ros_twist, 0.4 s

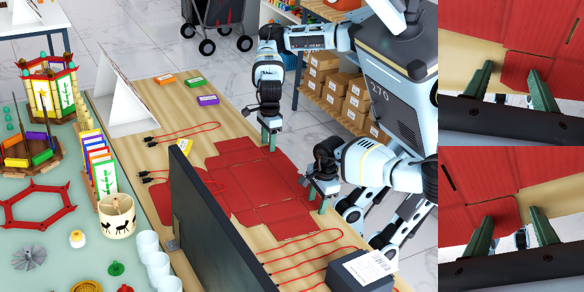R 448 -173 15, 0 9 -100, -2 -100 -9, 52. L 449 169 15, 1 -9 -100, 0 -100 9, 51. Base. Camera 1136 1114 987, -30 -77 -56, -94 35 1

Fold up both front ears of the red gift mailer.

right_twist: {linear: {x: 0.001, y: 0.037, z: 0.007}, angular: {x: 0.00, y: 0.00, z: 0.00}}
right_gripper: {position: 0.052}
left_twist: {linear: {x: 0.000, y: -0.038, z: 0.015}, angular: {x: 0.00, y: 0.00, z: 0.00}}
left_gripper: {position: 0.052}
cmd_vel: {linear: {x: 0.000, y: 0.000}, angular: {z: 0.000}}
